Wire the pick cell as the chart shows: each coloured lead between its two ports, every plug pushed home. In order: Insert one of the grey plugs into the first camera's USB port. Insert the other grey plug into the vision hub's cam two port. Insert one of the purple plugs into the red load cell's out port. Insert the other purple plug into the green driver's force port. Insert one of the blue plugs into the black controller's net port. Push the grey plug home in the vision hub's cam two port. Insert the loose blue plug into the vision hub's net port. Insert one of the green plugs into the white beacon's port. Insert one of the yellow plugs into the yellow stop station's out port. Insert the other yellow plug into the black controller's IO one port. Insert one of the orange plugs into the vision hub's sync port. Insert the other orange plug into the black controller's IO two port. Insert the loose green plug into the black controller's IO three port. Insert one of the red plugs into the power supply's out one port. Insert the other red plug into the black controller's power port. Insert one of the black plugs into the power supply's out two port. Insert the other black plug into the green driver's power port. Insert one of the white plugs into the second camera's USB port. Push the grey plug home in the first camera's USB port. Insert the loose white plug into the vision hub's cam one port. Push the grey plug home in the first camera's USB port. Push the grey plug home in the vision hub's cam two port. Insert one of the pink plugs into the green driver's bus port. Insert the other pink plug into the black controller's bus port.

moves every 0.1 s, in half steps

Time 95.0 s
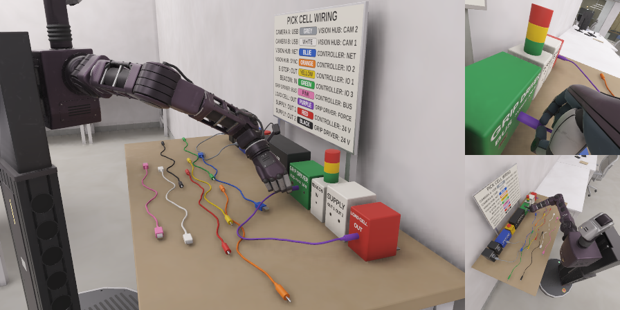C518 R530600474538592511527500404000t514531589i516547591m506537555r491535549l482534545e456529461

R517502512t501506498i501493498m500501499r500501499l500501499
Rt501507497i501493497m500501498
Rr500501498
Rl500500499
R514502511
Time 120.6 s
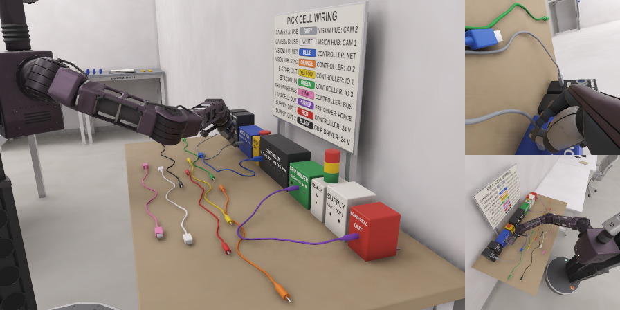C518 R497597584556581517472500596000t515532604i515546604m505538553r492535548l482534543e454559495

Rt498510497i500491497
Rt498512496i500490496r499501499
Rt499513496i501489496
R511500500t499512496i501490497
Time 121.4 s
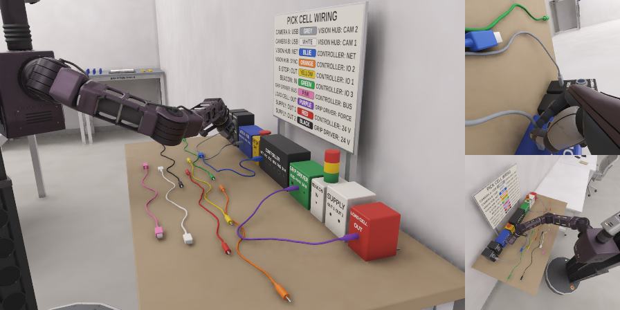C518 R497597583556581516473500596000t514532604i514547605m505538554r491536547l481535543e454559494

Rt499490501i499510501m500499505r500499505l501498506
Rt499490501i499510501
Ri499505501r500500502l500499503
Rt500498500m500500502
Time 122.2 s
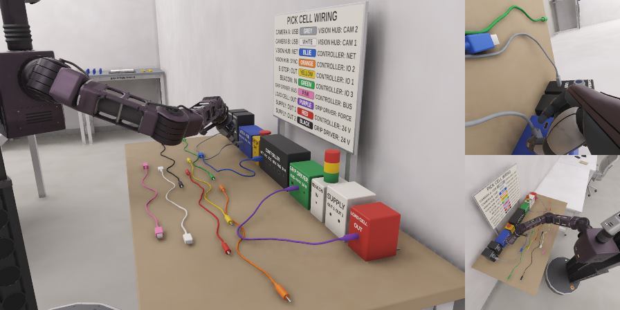C518 R496595583557581516473500596012t513522605i512557606m506537561r491534555l482533550e454559493

R474454492m500500502
R474452492r500499501
R477458493
R485474496
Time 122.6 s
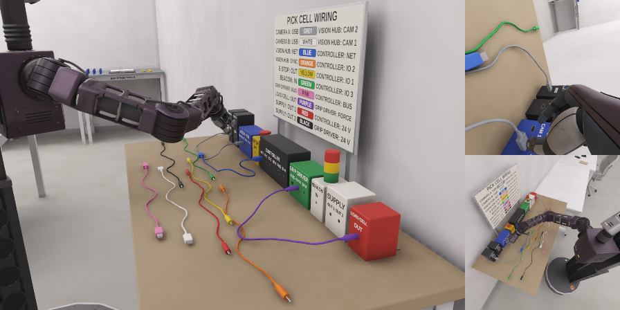C518 R492587582557581516473500596012t513522605i512557606m506537562r491534556l482533550e455556490

R493486499
hold
hold
hold
R499492487498512510500t500498500i500501500
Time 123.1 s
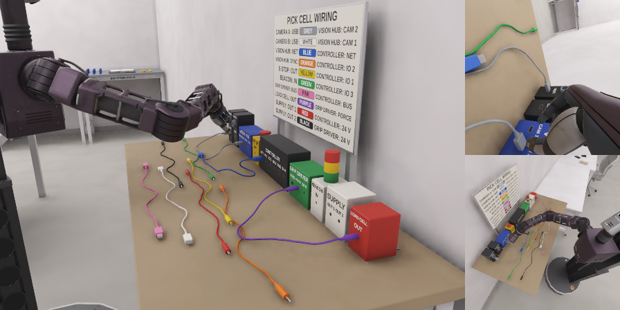C518 R492586582557581516473500596012t513522605i512557606m506537562r491534556l482533550e456556490

R500486471496524520500
R502480455496538530500
R504480446497546537500
R506480440498550540500
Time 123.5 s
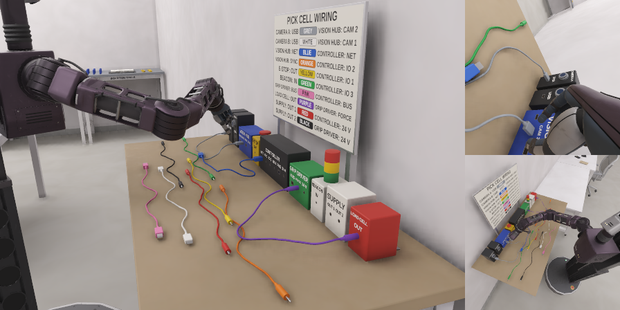C518 R492583574544590503494499600015t513520605i512558606m506537562r491534556l482533550e456554487

R505482438501552541500
R505486438505552541500
R506492436509552540500
R508496435513552538500e494488448
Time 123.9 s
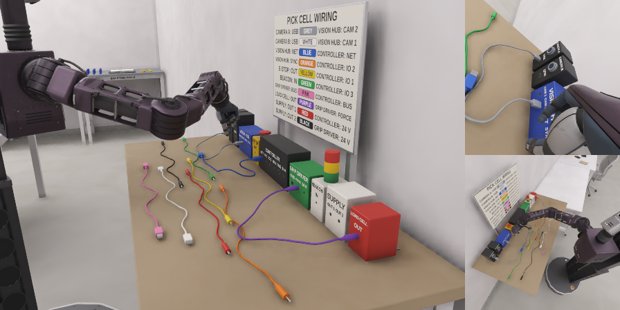C518 R493581562517598496528499596015t513520605i512558606m506537562r491534556l482533550e456552481

R508500435515552539500
R505506434519552537500
R505512434523552536500
R505516432526552532500
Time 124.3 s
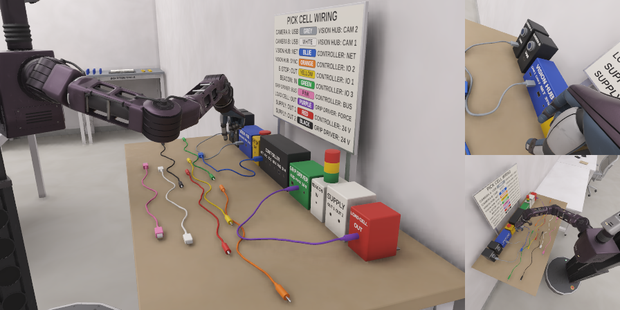C518 R494582549492600506559500581015t513520605i512558606m506537562r491534556l482533550e454550469

R505520432527550532500
R502526431530550528500
R502532431533552525500
R500534432536552521500
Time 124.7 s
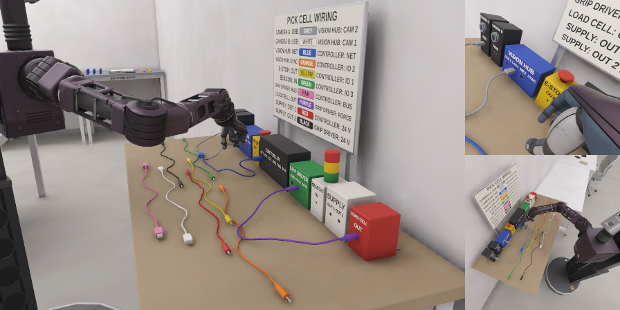C518 R494587537480593531583500556015t513520605i512558606m506537562r491534556l482533550e447548454

R501534434535550519500
R501532443531542515500
R499524459524530509500
R497514479513518505500
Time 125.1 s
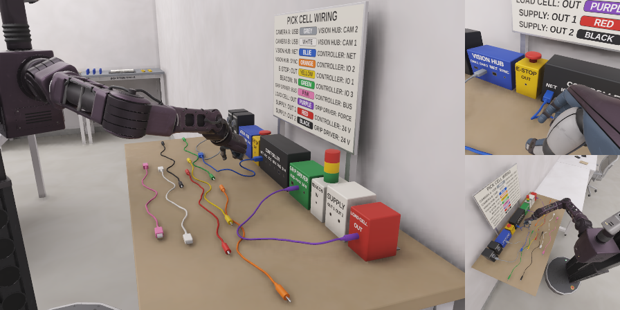C518 R495593526483582554595500530015t513520605i512558606m506537562r491534556l482533550e441541443

hold
hold
hold
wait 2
B501503500
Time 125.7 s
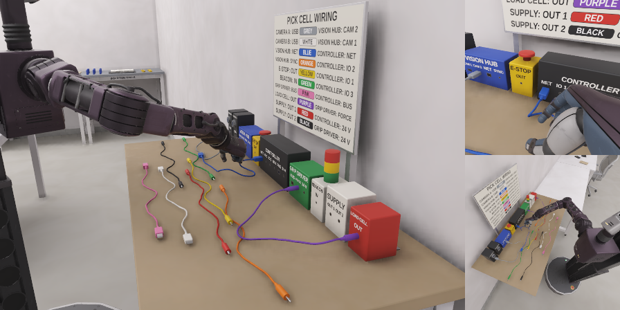C518 R495593526484581557596500527015t513520605i512558606m506537562r491534556l482533550e441540442

B502514500
B505529500
B507543500
B509553500
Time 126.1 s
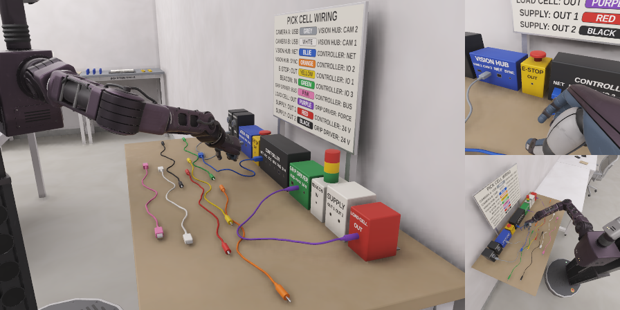C518 R489593534484581557596500527015t513520605i512558606m506537562r491534556l482533550e436540451

B510560501
B510561501
B510559500
B509551500
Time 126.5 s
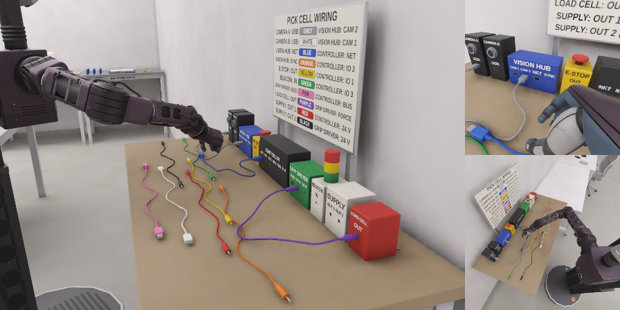C518 R476593556484581556596500527015t513520605i512558606m506537562r491534556l482533550e422540472

B507540500
B504526500
hold
hold
